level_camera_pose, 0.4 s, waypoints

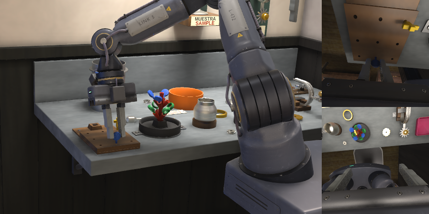R 415 172 1458, 0 100 0, 89 0 46, 110. L -85 457 1245, 16 94 -30, 88 0 47, 20. Base. Camera 499, 2 29 96, 100 -6 0
R604543615500600500589500546110 L479614561516594470588500547020 B500500500

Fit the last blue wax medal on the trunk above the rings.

L483606564515596475585500553000
